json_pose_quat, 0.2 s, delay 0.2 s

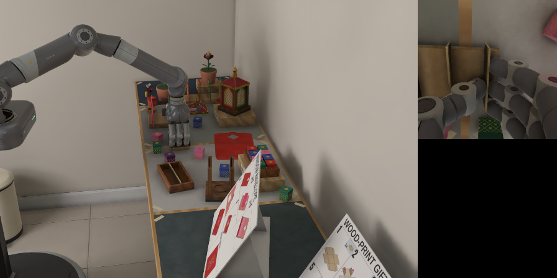R 707 262 40, 0 -3 -100, 15 -99 3, 0, tips 0 -13 176, 30 9 178, 0 9 178, -30 9 178. Base. Camera 775 -1816 1087, 3 89 -45, 100 -3 0
{"arm": {"position": [0.707, 0.262, 0.040], "rotation": [0.016, 0.997, 0.075, -0.001], "gripper": 0.000, "thumb": [0.000, -0.013, 0.176], "index": [0.030, 0.009, 0.178], "middle": [0.000, 0.009, 0.178], "ring": [-0.030, 0.009, 0.178]}, "base": [0.000, 0.000, 0.000]}

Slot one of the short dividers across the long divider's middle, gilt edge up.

{"arm": {"position": [0.706, 0.255, 0.063], "rotation": [0.019, 0.997, 0.077, -0.001], "thumb": [0.000, -0.003, 0.170], "index": [0.030, 0.004, 0.175], "middle": [0.000, 0.005, 0.176], "ring": [-0.030, 0.005, 0.175]}}
